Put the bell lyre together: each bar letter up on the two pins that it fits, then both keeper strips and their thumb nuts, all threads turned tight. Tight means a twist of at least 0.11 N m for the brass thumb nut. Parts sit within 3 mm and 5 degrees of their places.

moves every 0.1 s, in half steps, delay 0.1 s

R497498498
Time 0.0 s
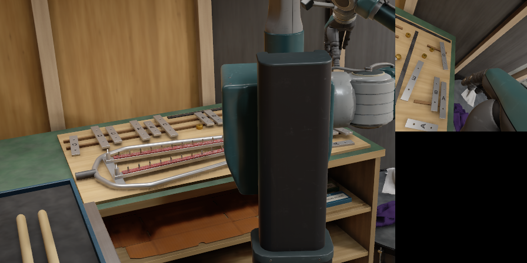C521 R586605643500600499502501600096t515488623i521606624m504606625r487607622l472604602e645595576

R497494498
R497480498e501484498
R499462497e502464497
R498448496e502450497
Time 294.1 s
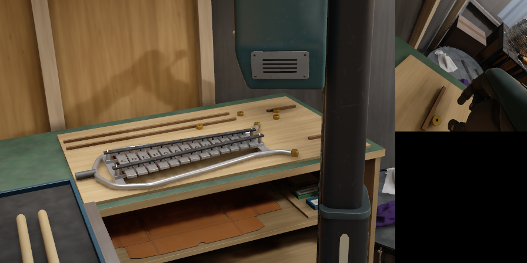C521 R558644724502600501594497535015t515525625i515567625m506543574r490540566l479539560e561599634

hold
hold
hold
hold
R499512497
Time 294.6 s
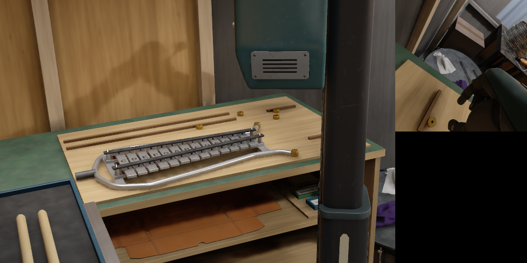C521 R557640724502600501594497535015t515525625i515567625m506543574r490540566l479539560e562598635

R499528497
R500552496
R500566496
R500574496
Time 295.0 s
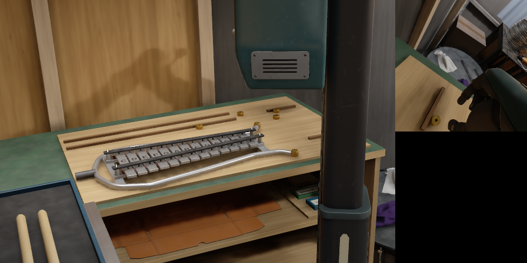C521 R557647723502600501594498535015t515525625i515567625m506543574r490540566l479539560e561600635

R499570497
R499558497
R499542497
R499520497
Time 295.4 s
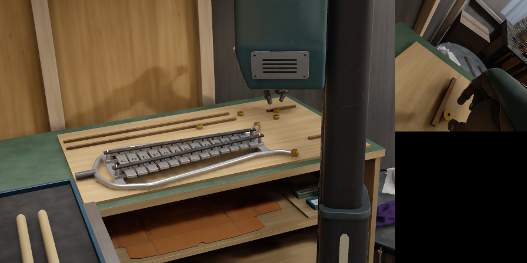C521 R557660723503600500594498535015t515525625i515567625m506543574r490540566l479539560e557602634

hold
R502498497
hold
hold
R499476497
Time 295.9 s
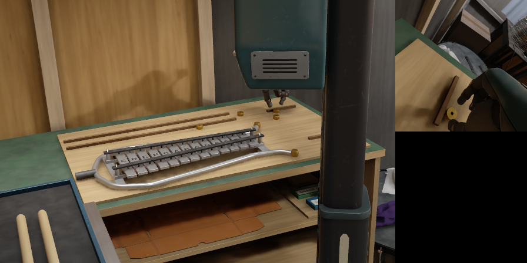C521 R557662723502600501594497535015t515525625i515567625m506543574r490540566l479539560e556603634

R499450497
R499418497
R500406496e522476514
R499412497
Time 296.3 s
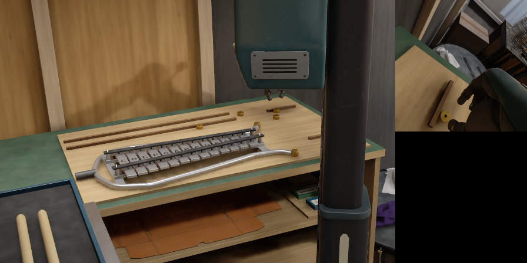C521 R557654723502600501594497535015t515525625i515567625m506543574r490540566l479539560e559602633

R501432498
R499462497
hold
hold
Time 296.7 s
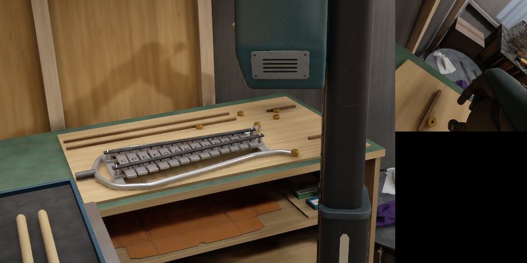C521 R558640723502600501594497535015t515525625i515567625m506543574r490540566l479539560e562598635

hold
hold
R499512497
R501528498
R501550498
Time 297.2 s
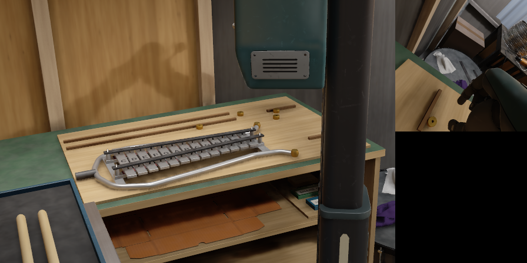C521 R557642723502600501594497535015t515525625i515567625m506543574r490540566l479539560e561599635

R501566498
R499574497
R499572497
R501558498
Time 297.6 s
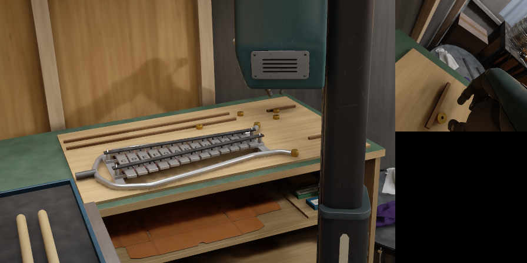C521 R558655724503600500594498535015t515525625i515567625m506543574r490540566l479539560e559601634

R502542497
R500520496
hold
hold
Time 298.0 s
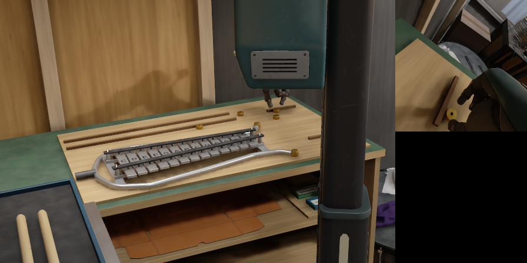C521 R558662723502600501594498535015t515525625i515567625m506543574r490540566l479539560e556602633

hold
hold
R501474498
R501448498
R499420497e522482511
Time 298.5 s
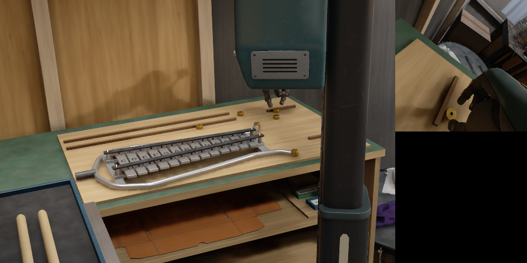C521 R558661723502600501594497535015t515525625i515567625m506543574r490540566l479539560e557602633

R500408496
R499412497
R499432497
R499462497
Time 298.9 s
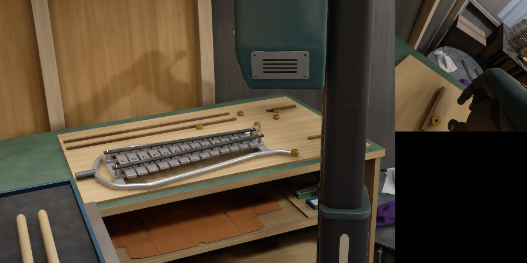C521 R558644724502600501594497535015t515525625i515567625m506543574r490540566l479539560e562599634

hold
hold
hold
hold
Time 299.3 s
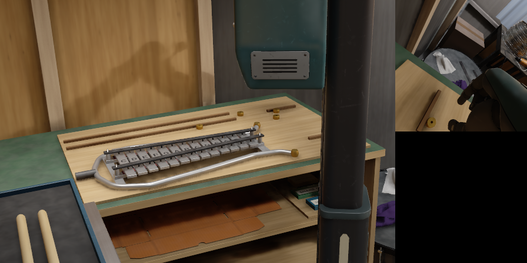C521 R558640724502600501594497535015t515525625i515567625m506543574r490540566l479539560e562598635

R499512497
R499528497
R499552497
R499566497
R499574497
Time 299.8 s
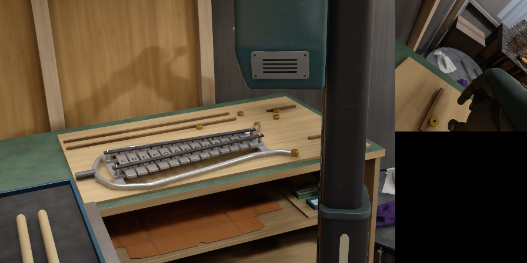C521 R558645724502600501594497535015t515525625i515567625m506543574r490540566l479539560e561599635

R499570497
R499558497
R498542496
R499520497
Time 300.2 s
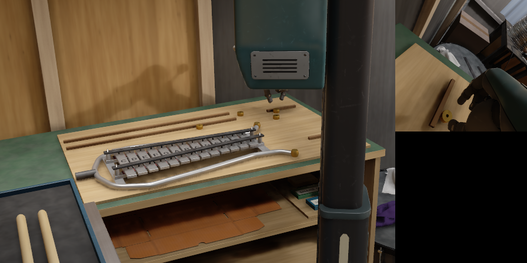C521 R558660724503600500594498535015t515525625i515567625m506543574r490540566l479539560e556602634

hold
R502498497
hold
hold
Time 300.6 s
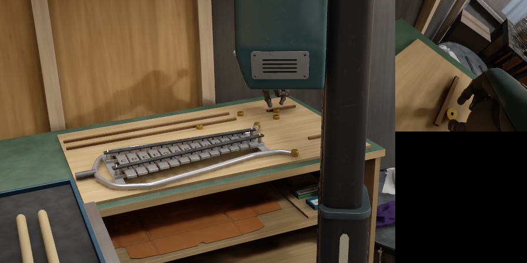C521 R558662724502600501594497535015t515525625i515567625m506543574r490540566l479539560e556602634

R499474497
R499448497
R499420497e522480511
R500408496
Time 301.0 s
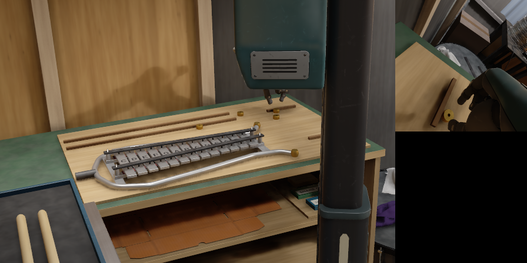C521 R558658724503600501594497535015t515525625i515567625m506543574r490540566l479539560e558602633

R499412497
R499432497
R499462497
hold
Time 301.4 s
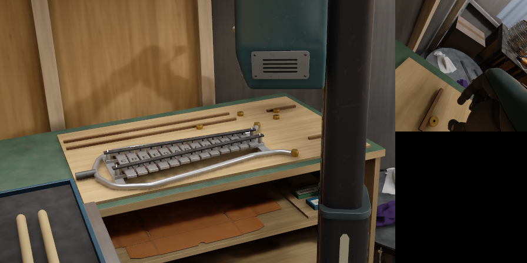C521 R558641723502600501594497535015t515525625i515567625m506543574r490540566l479539560e562599635

R499498497
hold
hold
R499512497
R499528497
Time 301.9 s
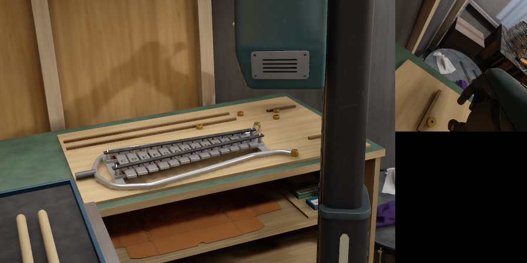C521 R558640723502600501594497535015t515525625i515567625m506543574r490540566l479539560e562598635

R499550497
R499566497
R499574497
R499572497
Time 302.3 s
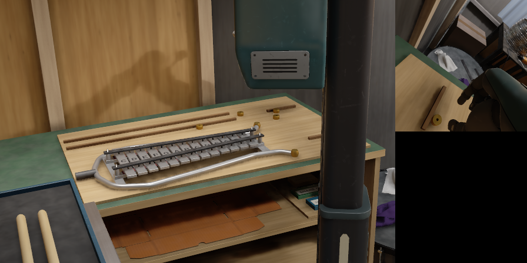C521 R557651723502600500594498535015t515525625i515567625m506543574r490540566l479539560e559601634

R499556497
R500540496
R500520496
hold
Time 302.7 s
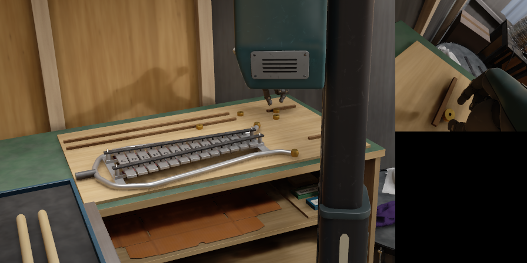C521 R557662723502600501594498535015t515525625i515567625m506543574r490540566l479539560e556602634

hold
hold
R501500498
R498504499
R498508499
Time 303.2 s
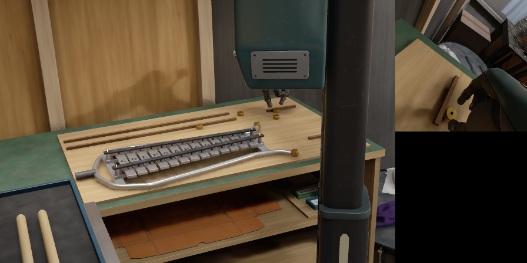C521 R558662723502600501594497535015t515525625i515567625m506543574r490540566l479539560e556602634

R499510497
R499510497
R500512496
R499510497
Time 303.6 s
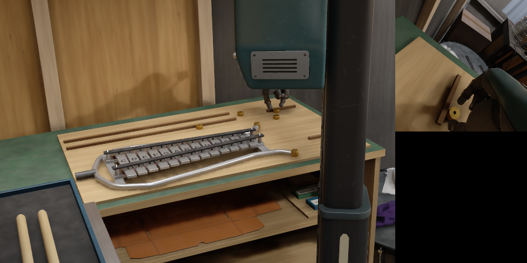C521 R557665724503600501594497535015t515525625i515567625m506543574r490540566l479539560e555603634

R499510497
R499508497
R500508496
R500508496
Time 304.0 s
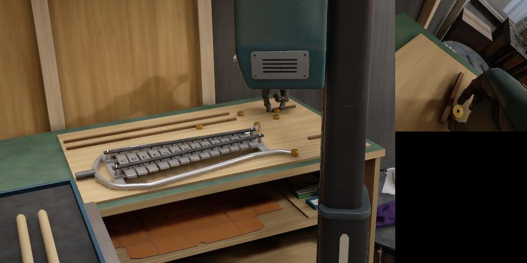C521 R557667724503600501594497535015t515525625i515567625m506543574r490540566l479539560e554603634

R499508497
R500498496
hold
hold
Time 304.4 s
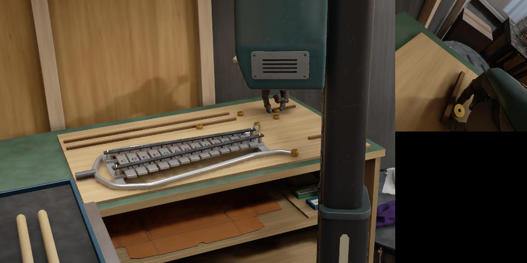C521 R557668724502600501594498535015t515526625i515567625m506543574r490540566l479539560e554603634

hold
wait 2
R501496498t500504500i500498501
Rt500506500i500496501
Rt500506500i500495500
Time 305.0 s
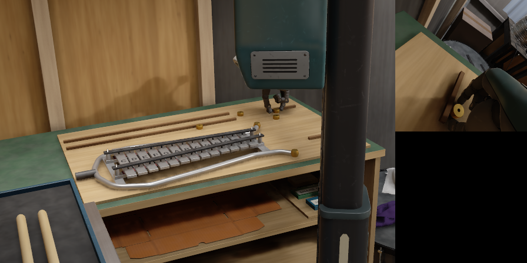C521 R557667723502600501594498535014t515526625i515567625m506543574r490540566l479539560e554603634

Rt500505500i501492500
Rt500502499i501495499
Rt501507497i502491497m500500498r500500498l500500498
Rt501512496i502487495m500500497r500500497l501500497
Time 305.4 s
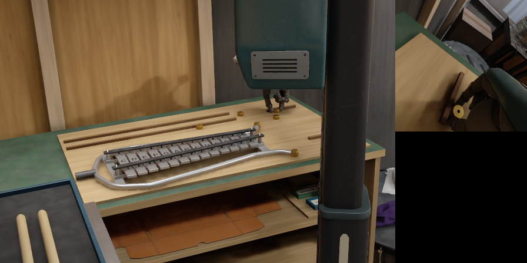C521 R557667724502600501594497535009t515530625i516563626m506543574r490540566l479539560e554603634

Rt502515496i502487496m500500497r500500497
Rm500500497r500500497l501501497
Rt501512497i501490497m500500497r500500497
Rt500506498i500494498m500500497r500500497l500500498
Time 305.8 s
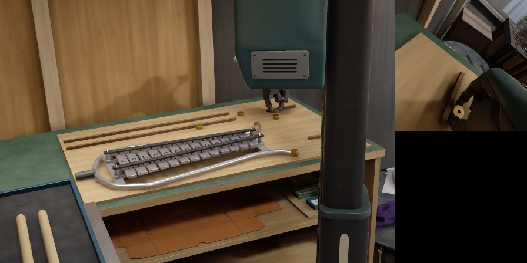C521 R557667724502600501594497535007t515531624i516562626m507544571r490540563l479540557e554603634

R501488498m500500497r500500497l500500498
R501472498t501506498m500500497l500500498
R500448496500492500500m500500497r500501498l500501498
R498428492500480500500
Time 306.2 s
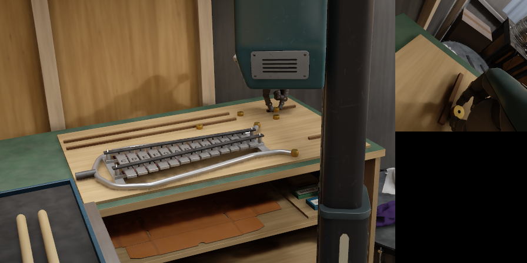C521 R557665724502600501594497535008t515530624i515562626m507544567r490540559l479540554e555602634

R497424482500462500500
R494436471500446500500t501509498i501492498m500501499r499502499
R493458458500436500500t501510498i502490498m500501499l500501499
R489476453500432500500t501512497i502489497m500501498r500501499e580502441
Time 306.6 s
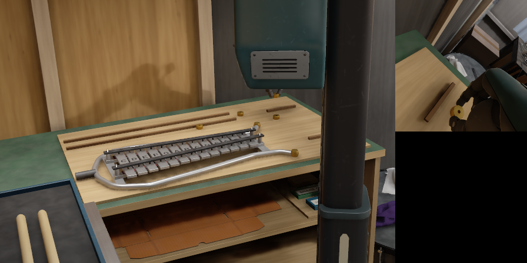C521 R557651720502600501579497561008t515531624i515562626m507544565r490542558l478541553e571604624

R488490451500430500500t501512497i502487496r500501498e578496442
R488496451500430500500t501514496i502486495l500500499e574490444
R488500451499432502500i502486495e568484446
R488500451499432502500
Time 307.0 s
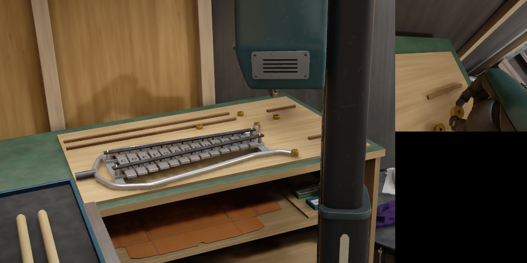C521 R554648710502600502542497591007t515531624i516561625m507545563r490543556l478542551e586603612

R487500452499432502500t502515496
R487500452500430500500
R487500452499430502500e550464467
R488502451499432502500e532484463
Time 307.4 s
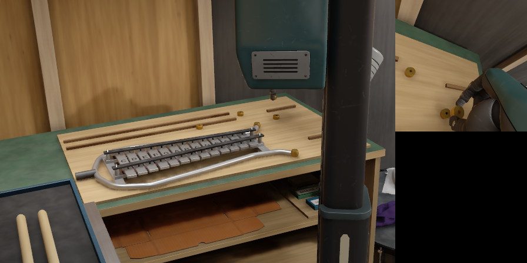C521 R552648702501600502501498600007t515531624i516561625m507545563r490543556l478542551e596598605

R488502451499432502500e513504463
R485500451499432502500e501516468
R484500453499430502500e499512478
R486500454499430502500e497510486
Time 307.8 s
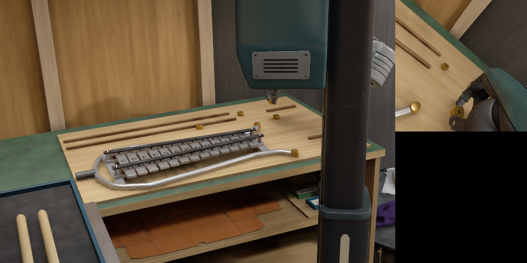C521 R550648693499600501455498589007t516531624i516562625m507545563r490543556l478542551e600597598

R487500452500430500500e502498497
R485502451500430500500e507488507
R487500452500430500500e500496512
R487500452498432499500e489508514
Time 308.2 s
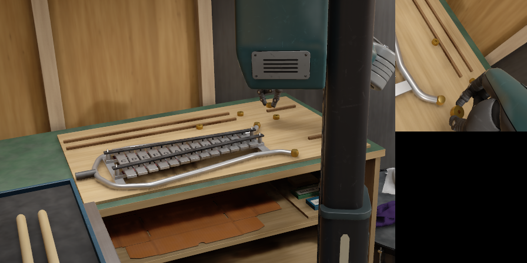C521 R547648683498600501419498558007t516531624i516562625m507545563r490543556l478542551e601597595

R485500451498432499500e487504520
R485502451498430499500
R487502452498430499500
R487500452498430499500
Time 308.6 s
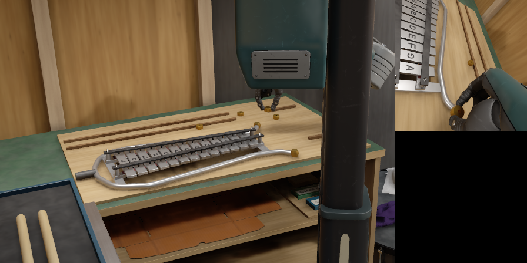C521 R545648674498600500401498514007t516531624i516562625m507545563r490543556l478542551e600597598

R488500451498430499500
R485500451498430499500e484504530
R484500450498432499500e481510528
R483500447498432499500e485502528
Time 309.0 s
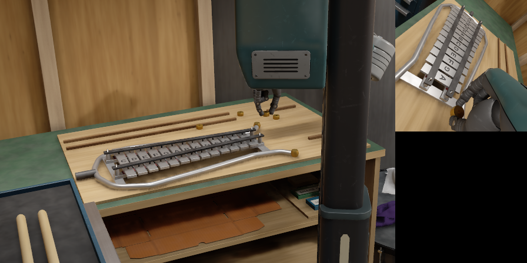C521 R543648664498600499406498466007t516531624i516562625m507545563r490543556l478542551e599594603

R484500438499436497500
R481504427499444497500
R482512430498460499500t501513496i501489496m500500499
R485522451498478499500t501511497i501490497
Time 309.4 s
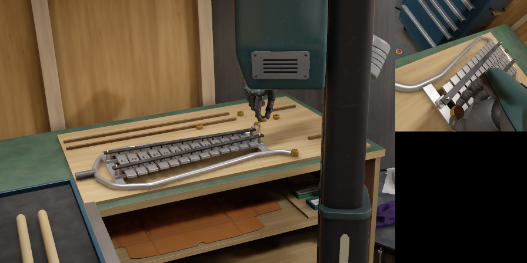C521 R540649652500600499430499429007t516531624i516562625m507545563r490543556l478542551e599594606

R492522474t502512496i502489496
Rt501508498i501493498
Rt501506498i501494498m500500501r500500501
Rm500500502l501500501
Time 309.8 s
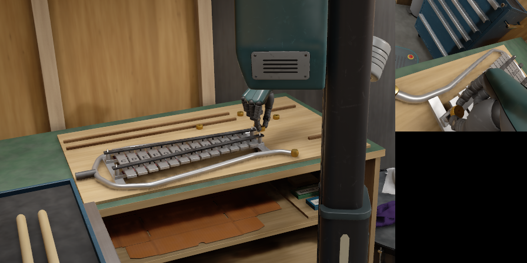C521 R538652646500600498437499422007t516532624i516562625m507545562r490543556l478542551e599595605

hold
Rr500500501
hold
R497500498
R496502500
hold
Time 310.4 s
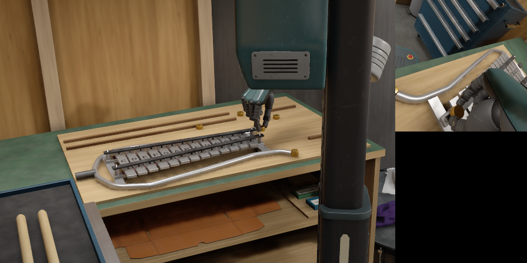C521 R538652646500600498437499423008t516531624i516563625m507545564r490543558l479542552e599595605

hold
hold
R498498499502500501500
R499502502501500505500
R501504503501500510500
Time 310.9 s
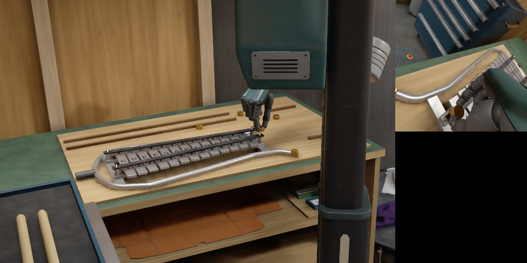C521 R538652646500600499437499423008t516531624i516563625m507545564r490543558l479542552e598595605

R499506502499500509500
R497504501
R496504500
R494504499
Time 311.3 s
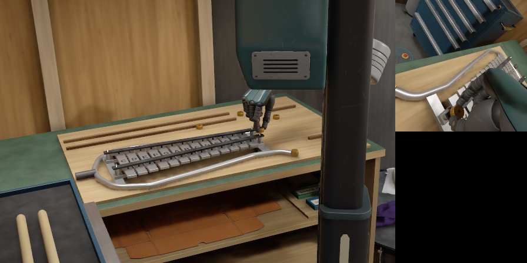C521 R537654647495600498437495423008t516531624i516563625m507545564r490543558l479542552e598596604

R495504497
R497504498
R498504499
R499504497
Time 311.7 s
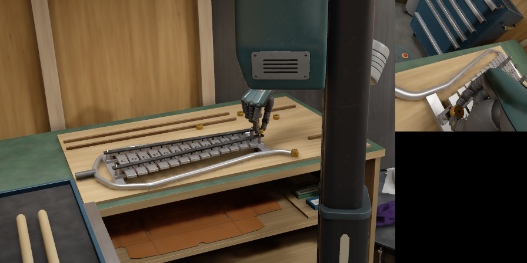C521 R537655647495600498437495423008t516531624i516563625m507545564r490543558l479542552e598596604

R499504497
R499504497
R498504499
R498504499
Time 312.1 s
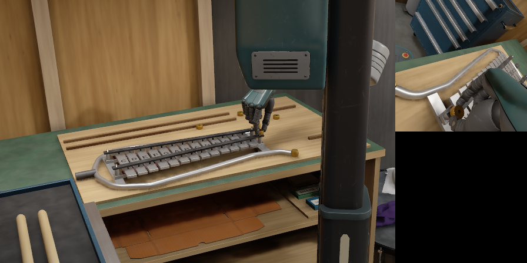C521 R537656647495600498437495423008t516531624i516563625m507545564r490543558l479542552e598597604

R498506499
R498500499t500509498i501492498
Rt500510498i501491498r500500499
Rm500500499l500500499
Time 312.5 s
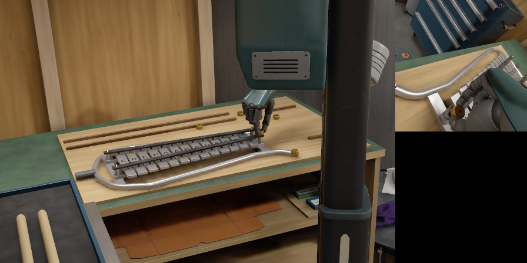C521 R537656647495600498437495423007t516532624i516563625m507545564r490543557l479542552e597597604

hold
Rr500500499
hold
Rt499507498i501492498
R498498503499500497500t500503499i501497499
R499496509500500493500t500499500i500501500
R495496516
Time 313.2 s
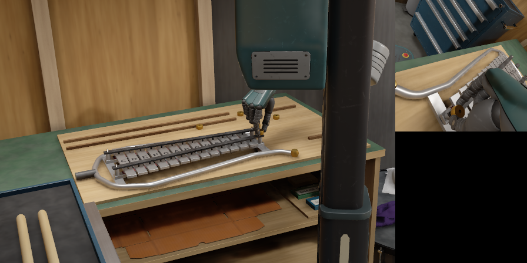C521 R537656647495600498437495423007t516532624i516563626m507545563r490543556l478542551e597597604

R491496523t500497500i500500499
R492498528t500497500i500499499
R503498530t500497500
R516498524i500496499
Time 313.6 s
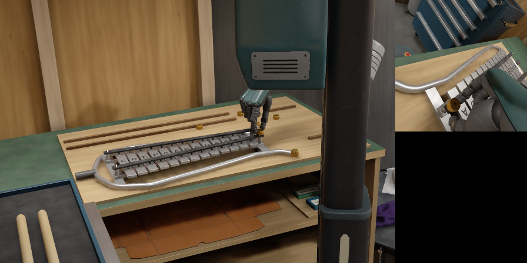C521 R536655651498600498437497423013t516530624i515570626m507545563r490543556l478542551e595596608

R528500512
R533500496i501496499
R532500482
R523500467i501499500
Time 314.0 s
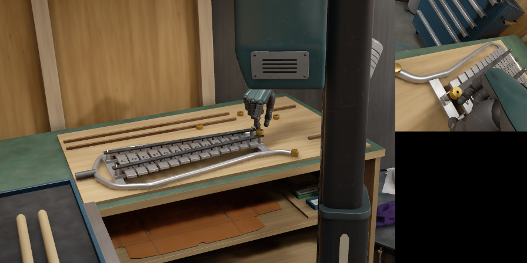C521 R540655655497600498436497423012t516528624i515566625m507545563r490543556l478542551e596595609

R507500462
R489500468i500502501
R477500476i499503501m500500501r500500501l500500501
R470500491t499499500i499502501m500499505r500498503
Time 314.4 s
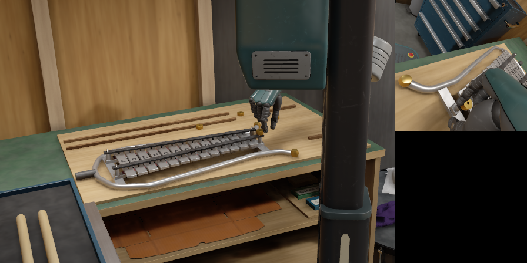C521 R543655648498600498437497423012t516528624i516564625m507545563r490543556l478542551e599595604

R468500502l500499501
R470498515i499504501m500499503r500499503l500500501
R475500525m500500501l500500501
R489500529l500500502
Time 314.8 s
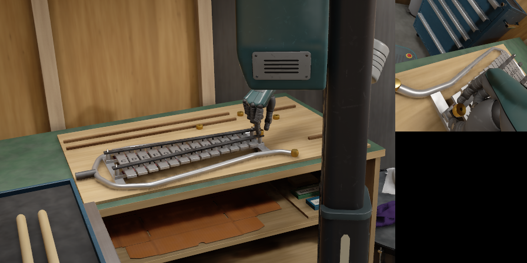C521 R538655648498600498437497422014t515527624i515569626m507544568r490541559l478541552e597596606

R503500530i499497499r500500501
R517498522i500497499
R528498512i500495499l501499501
R531498495
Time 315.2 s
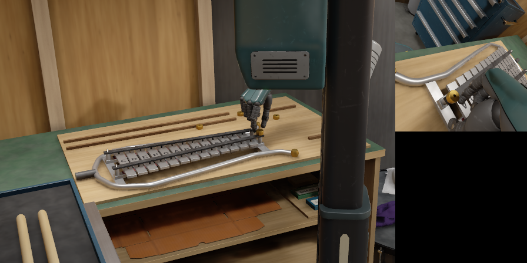C521 R538655654498600498437497423014t515527624i514569626m507544568r490541561l478541554e595596610

R530500481i501495499
R523500467
R509500463i500501500
R489500468i500502500
